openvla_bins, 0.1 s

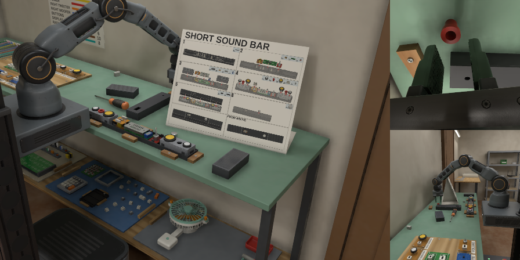R -67 -161 1675, -4 89 45, -33 42 -85, 33. Base. Camera 695, 4 -89 -46

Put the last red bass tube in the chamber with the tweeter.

128 128 128 128 128 128 90 128 128 128
